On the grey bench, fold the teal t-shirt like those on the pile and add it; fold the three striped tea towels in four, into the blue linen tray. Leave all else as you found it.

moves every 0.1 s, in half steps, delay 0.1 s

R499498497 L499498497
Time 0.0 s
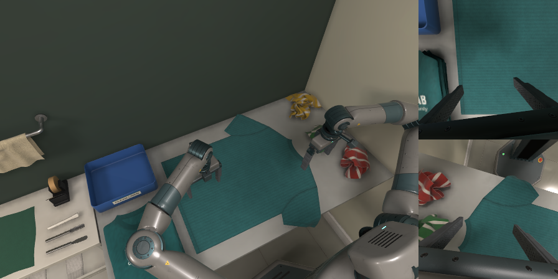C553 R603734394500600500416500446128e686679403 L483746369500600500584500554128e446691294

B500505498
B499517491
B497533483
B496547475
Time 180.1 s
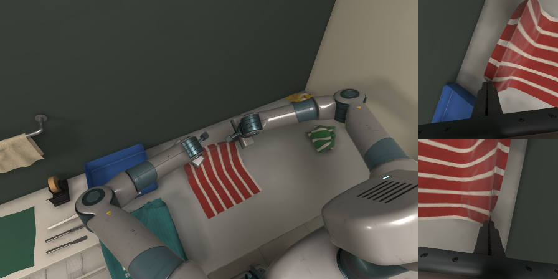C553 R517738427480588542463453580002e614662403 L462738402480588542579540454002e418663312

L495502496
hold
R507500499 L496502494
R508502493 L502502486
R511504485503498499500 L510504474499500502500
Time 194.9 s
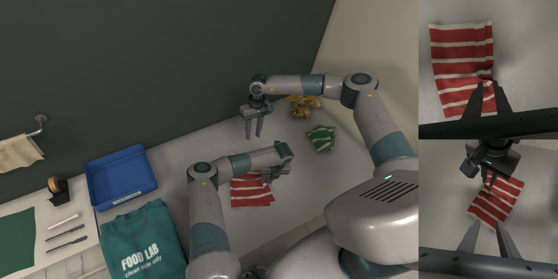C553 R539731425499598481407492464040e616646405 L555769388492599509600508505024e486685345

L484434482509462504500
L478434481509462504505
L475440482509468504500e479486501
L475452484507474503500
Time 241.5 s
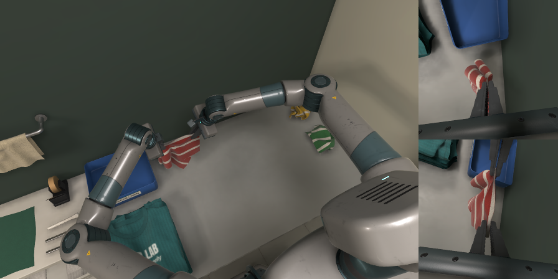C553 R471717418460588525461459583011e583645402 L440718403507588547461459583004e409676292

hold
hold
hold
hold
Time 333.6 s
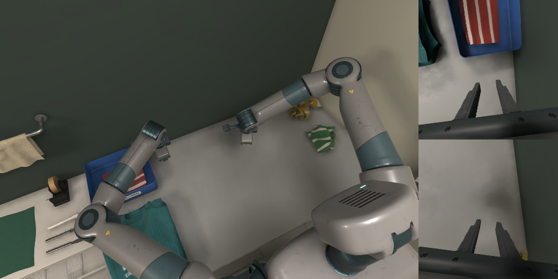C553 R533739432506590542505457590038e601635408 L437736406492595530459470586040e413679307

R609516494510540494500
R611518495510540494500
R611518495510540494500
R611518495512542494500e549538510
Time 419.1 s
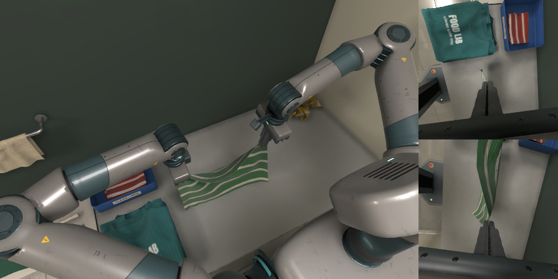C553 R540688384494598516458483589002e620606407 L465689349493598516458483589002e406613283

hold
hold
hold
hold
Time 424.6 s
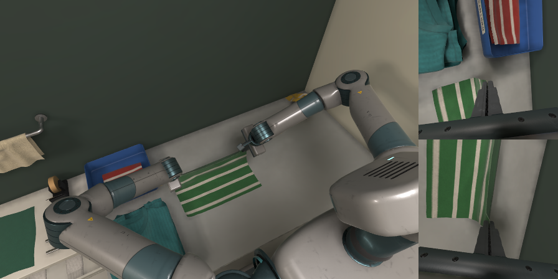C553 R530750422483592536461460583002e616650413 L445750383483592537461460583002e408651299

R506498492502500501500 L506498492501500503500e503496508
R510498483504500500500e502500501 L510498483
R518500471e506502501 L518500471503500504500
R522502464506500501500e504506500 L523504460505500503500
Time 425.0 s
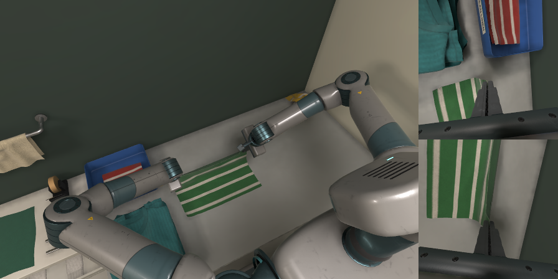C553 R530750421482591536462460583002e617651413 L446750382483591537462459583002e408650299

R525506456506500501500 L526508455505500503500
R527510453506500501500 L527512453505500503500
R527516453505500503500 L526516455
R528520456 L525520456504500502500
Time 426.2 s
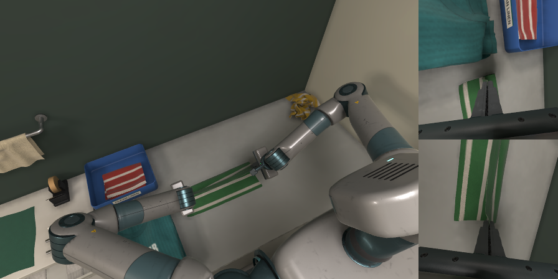C553 R541761402481589541462455581002e620663411 L457761364481589541463455581002e407663293

R520542467 L519542469e509536500
R518544471 L518542471e509536500
R515546472 L515546474e513538502
R516546476 L513546477
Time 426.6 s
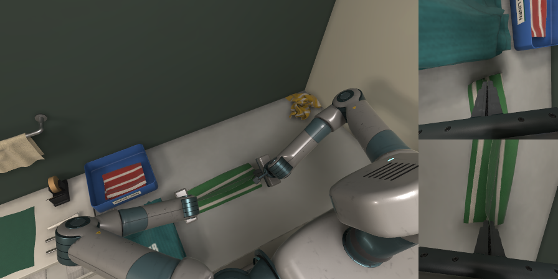C553 R544768397481589541462454581002e621669410 L460768359481589541463455581002e408668293

R514540480 L511540481
R510532487 L509532485
R506520492 L506518492
L503510495
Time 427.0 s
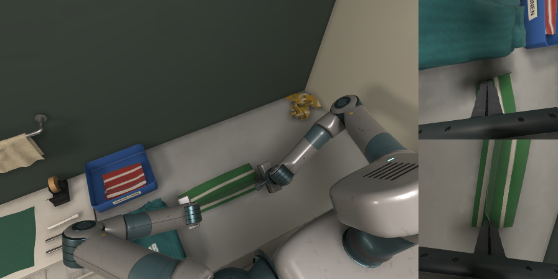C553 R546775394481589541462454581002e621675408 L461775356481589541463455581002e410673292

hold
hold
hold
hold
R504496491 L506496492
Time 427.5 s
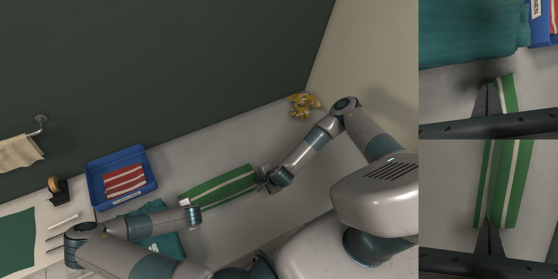C553 R546776393481589541462454581002e621676408 L461776355481589541463455581002e410674292

R505494485 L510494487502500501500
R508494479 L513494482
R507496481500500500518 L512496484502500501518
R506498487
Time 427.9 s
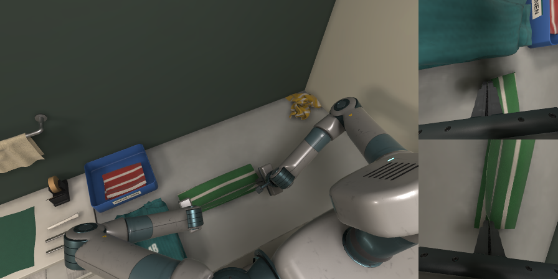C553 R547776391481589541462454581002e621677408 L463776354481589541463454581003e410675291

hold
hold
R501498498500500500510 L502498496500500500510
R503498495 L503498495
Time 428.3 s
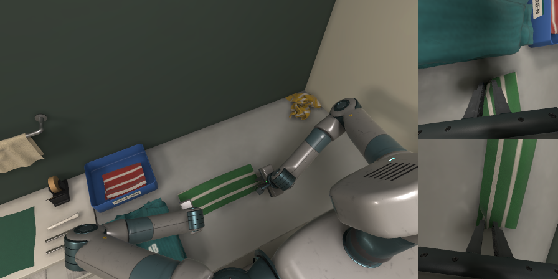C553 R547776390481589541462454581029e621677407 L463776353481589542463454581030e410675291

R504496491 L505496489
R507492486 L508492484
R509486480500500500503e495494502 L509486480500500500503
R511476476498500499500 L512476479496500498500
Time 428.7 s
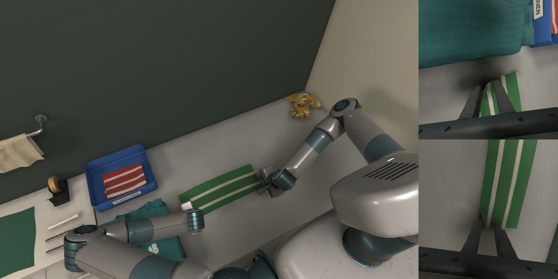C553 R548775389481589541462455581033e621678407 L464775351481589542463454581033e410676290

R512464475495500497503 L513464477493498497503e493474506
R514448471489498495500 L514448471489496495500e490460506
R514438471484494492500 L519438465486494493500
R506442483484484492500 L524442467487486490500
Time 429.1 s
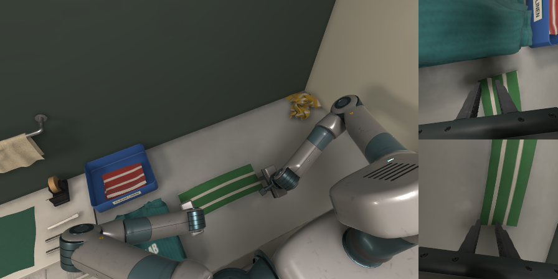C553 R549769385482591538461458582036e621675408 L466769347482591538461458582036e409673290

R496456494485476495500 L530456474492478489500
R492474503490478498500 L525474485497480492500
hold
hold
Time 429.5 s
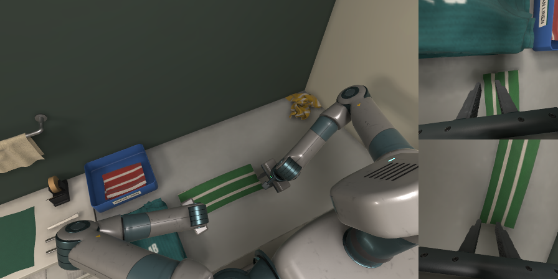C553 R549763384481594529451465580036e623665411 L470763344483593532451464579036e408669291

hold
R501498498
hold
R495496506498492499503 L512494499499494497503
R484490519494480499500 L529488498499484493500
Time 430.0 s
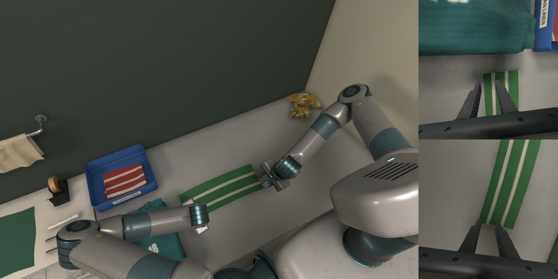C553 R549762384481594528450466580036e624664411 L470762344483593532450464579036e408669291

R472484536489470499500 L551482500499476488503
R464482547487464500500e502428510 L569482504498470486500e530522554
R458482556487462500500e493426510 L579482511500468487500e541528568
R454482560487460500500e493446506 L585484516499466488500
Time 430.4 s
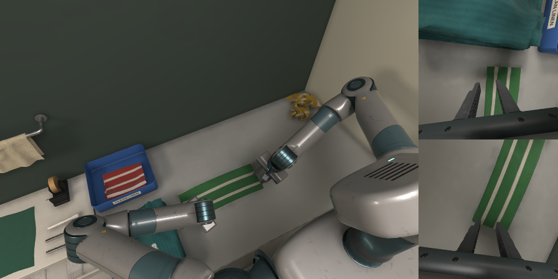C553 R544761390478595520438471572039e625657412 L478760344485594529438468572040e411672295

R453484562487460500503e492464503 L588486519499464488500
R454486560487460500500 L592488521499464488500
R458488556487460500500 L592488526499466488503
R462490548488460501500 L591490527500466487500
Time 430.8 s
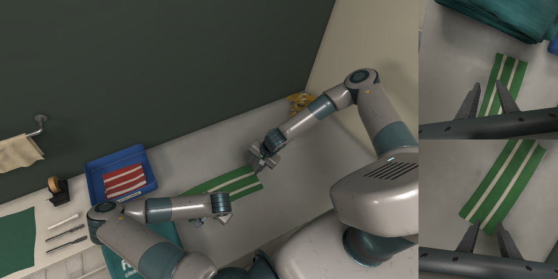C553 R537759400475597507423476559042e624649413 L492758347486596526423473558041e419678308

R468492540489462499500e481492502 L587494528500466487500
R477494529490462498500e487514500 L579496529502464487500
R485496522490460498500e487518500 L577498530502464490500
R491498515491460496500 L571498533506464492500
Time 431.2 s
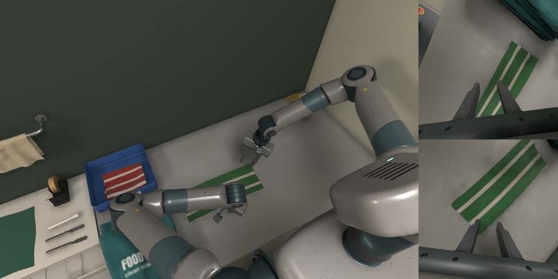C553 R532758407476597495412480543042e620646413 L505757352488597523412479542043e430685318

R494500513493460497500 L569500537508464493500
R495500511494460495500 L564502541508462493500e569532541
R497502512494460495500 L564504543507462494500
R499504511494458495500 L564504548507462494500e571522542
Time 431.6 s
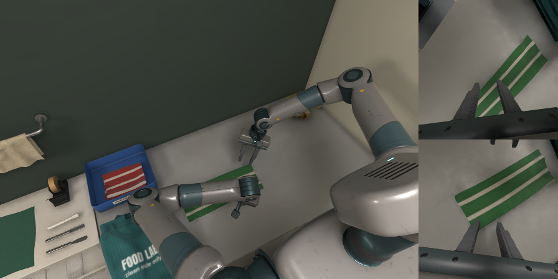C553 R531758409480597486404484523042e618648413 L516758359487596523404482522043e441691325

R501506512494458495500 L565506550508462493500e568504548
R502508510493460492500 L563506554510462494500e568500548
R505510509493460492500 L561508558510462494500e568502543
R503510508493460492500 L560510559508464493500e567494545
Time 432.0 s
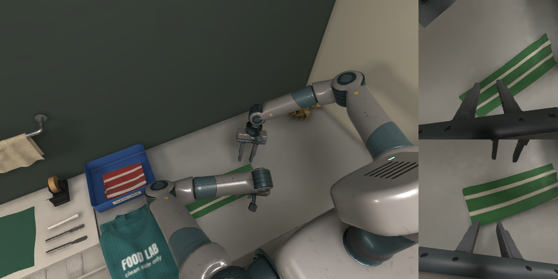C553 R531759411488597478401488501042e613651413 L526759367485596524401484500043e452693333

R506512507494460495500 L559512563508464493500e570490544
R507514508494460495500 L560514566508464493500e570496540
R510516507494460495500 L558516569508462493500e574508531
R513518506494460493500 L559516572508462493500
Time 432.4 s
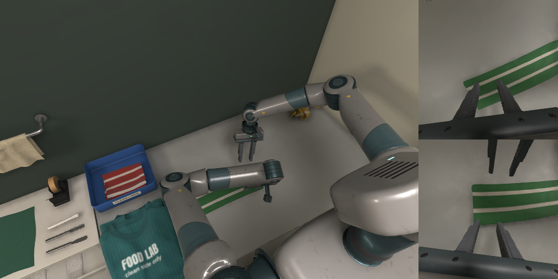C553 R532762413496596472403490479042e607655413 L536761378483595525403488479043e464693340

R512516503494464493500 L553516567507466494500
R512514503496470494500 L542514555507472494500
R509510500497478496500 L528510540506480496500
L514504522
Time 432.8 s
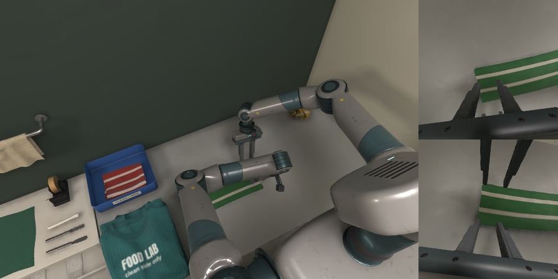C553 R534764414505595469408492461042e602658412 L544764389481595524408492461043e476695344

hold
hold
hold
hold
hold
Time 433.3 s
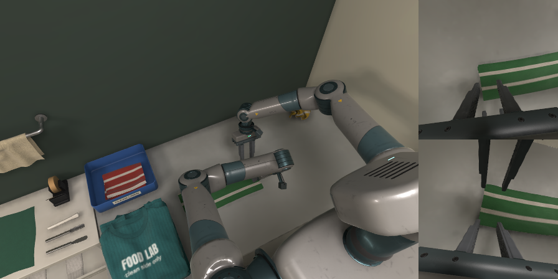C553 R534765414507595469410493458042e601659411 L545765391481595525409493458043e479696344

hold
R496498498 L497498496
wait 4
R502504496 L501506498
R504512495 L501514498
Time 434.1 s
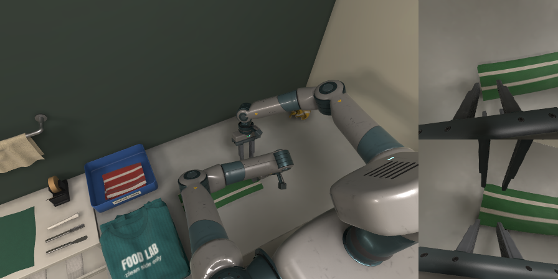C553 R534765414507595469410493458042e600659411 L545765391481595525409493458043e479696344

R508526493501500498500 L504528497
R510536494 L505538498
R512542493 L505544498500498500500
R512542493 L504544500
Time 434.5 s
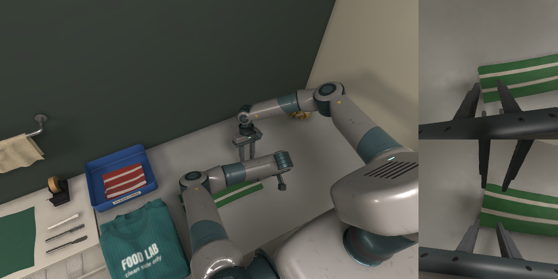C553 R535769414507595469410493458042e600661411 L546768391481595525409493458043e479698343

R512536493 L504538500
R509528495 L504530500
R504518495 L501518498
hold
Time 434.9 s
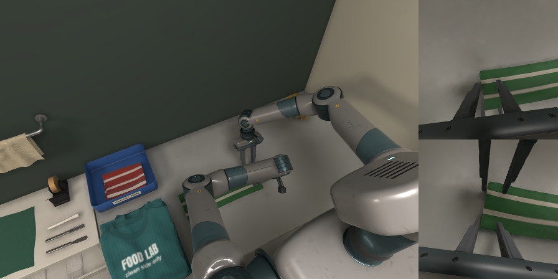C553 R537775413508595469410493458042e600666410 L547775391481595525410493457043e482701342

hold
hold
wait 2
R500500496 L499502497
R501506494 L498508499
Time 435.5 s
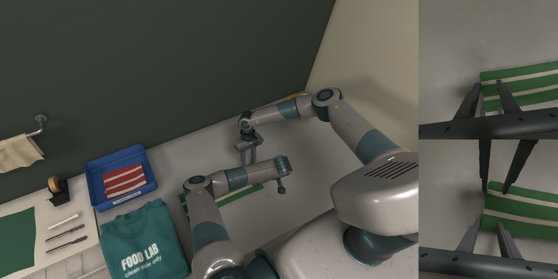C553 R537777413508595469410493458042e600667410 L547776391481595525410493457043e482701342

R502512492 L497512501
R502516492 L496514503
R502514492
R501512494
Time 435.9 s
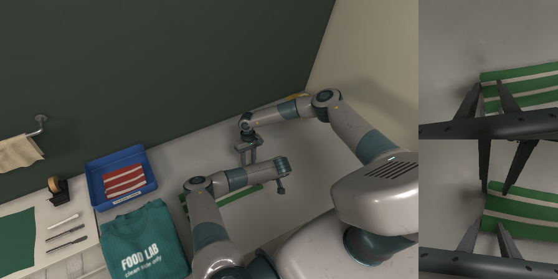C553 R537778413507595469410493458042e600668410 L546778391481595525410493457043e482702341

R501508494 L499502497
R501508494 L499502497
R501506494 L498504499
L498504499
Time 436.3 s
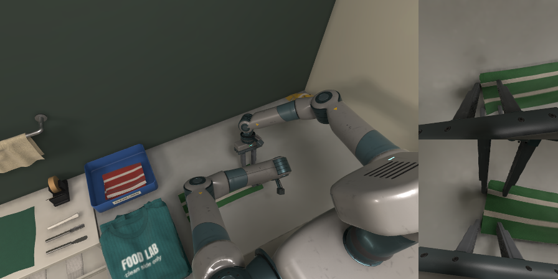C553 R538780412508595469410493458042e600669409 L546779392481595525410493457043e482702341

L497504501
R501504494 L497504501
R499504493499500502497 L496504500502500501496
R497504492 L494504499
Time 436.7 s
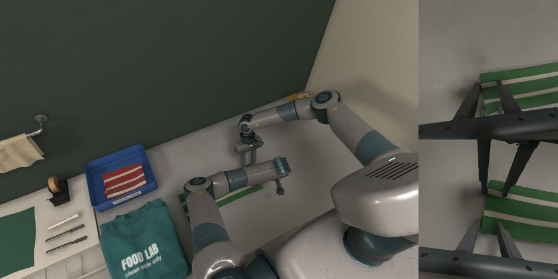C553 R538780412508595470410494458042e600669409 L546780392481595525410493458043e482703341

R494504490499500502494 L493504497502500501492
R491502491 L491502496
R489502490497500501490 L489502495500500500496
R487502490497500501490 L487502494
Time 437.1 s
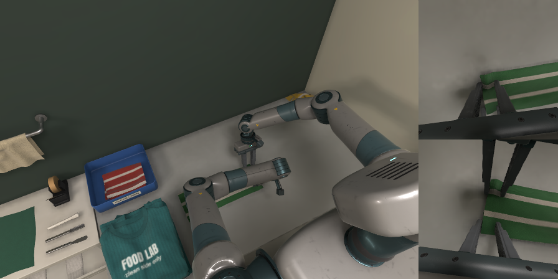C553 R538780412508595470410494458034e599669409 L546780392481595526410494458031e482703341

R491502491499500502497 L490502493499500502494
R491502491 L490502493
R493502492499500502494 L492502494500500500496
R493502492 L492502494
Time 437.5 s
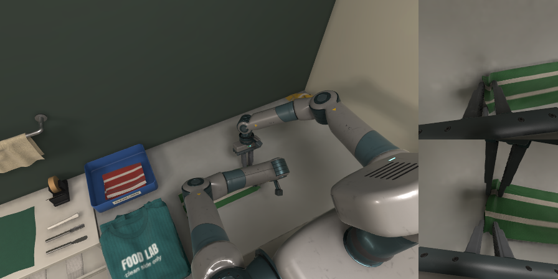C553 R536780411508595470410494457021e599669409 L544780391481595526410493458021e481703340

R493504492500500500496 L492502494500500500494
R493504492 L492504494
R493502492500500500494 L492504494500498500494
R494502493500500500494 L492504494500498500494
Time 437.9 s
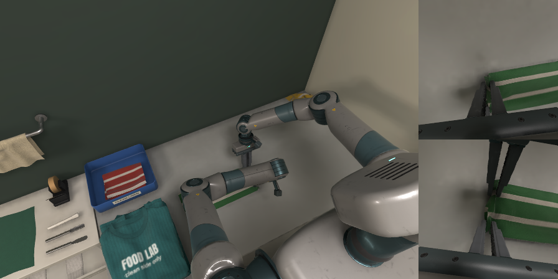C553 R535780411507595470410493457013e598669409 L544780391481595526410493458011e480703340

R494504495500502500495 L490504493
R494504495 L490504493498500499500
R494504495
L494502493498500499490
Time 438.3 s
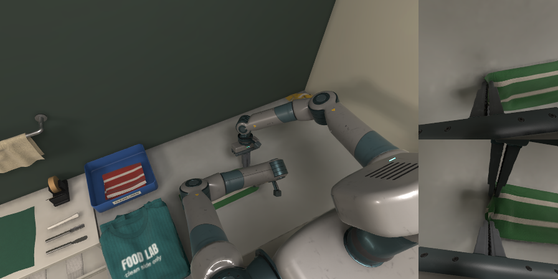C553 R534780410507595469410493458002e597669409 L542780391481595526410493457005e479703340

hold
hold
hold
R496494498501500498500 L498494495
R495484497 L499484493
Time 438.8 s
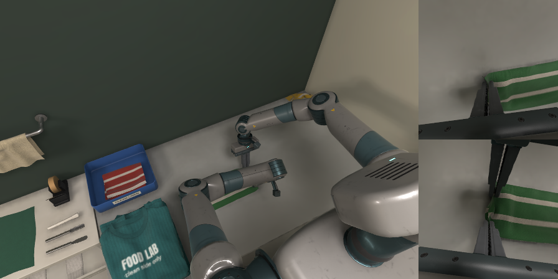C553 R534780410507595469409493458002e597669409 L542780390481595525410493457004e478703339

R490468498502498496500 L497468492502502496500
R490452498 L497454492
R486442496504500497500 L494444488503502495500
R485438495504500497500 L493442488500500496500
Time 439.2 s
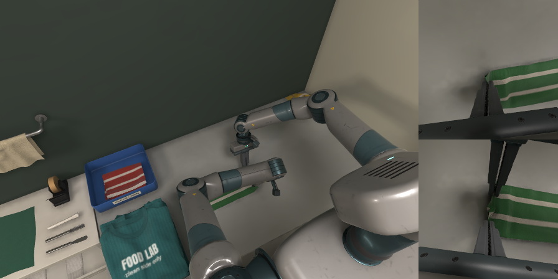C553 R533777410509595469410495457002e596667409 L541776390482595526410494458004e476702340

R482438496504500497500 L490442489500500496500
R480440495502500496500 L488444488500500496500
R478440494502500496500 L484444486
R477442493 L481446484500500496500
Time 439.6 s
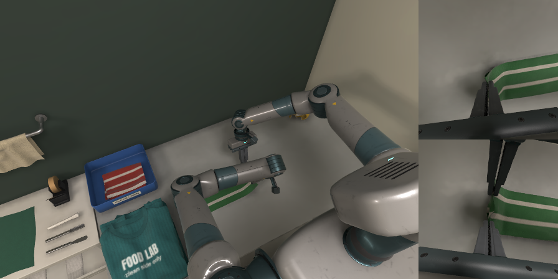C553 R530768409510595470410497457002e595661410 L540767389484595527409497458004e472698340

R475442493504500497500 L479446483
R472444489 L478448481
R470444488504500497500e472464498 L476448480499500497500
R469446490 L474450481
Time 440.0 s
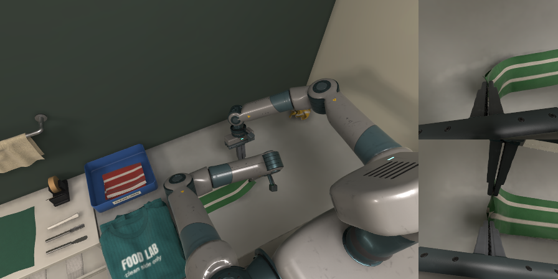C553 R527759407512595471410499457002e593656411 L536759387485595528409498458004e467695340

R473454492 L475458482499500497500
R478464494503500499500 L479468483499500497500
R485478495 L489478486
hold
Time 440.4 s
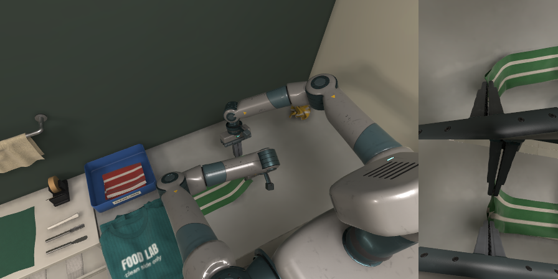C553 R523752405514595471410500457002e590651410 L532752385486595528409499458004e461692340

R495492502
hold
hold
hold
R492484498 L497490492
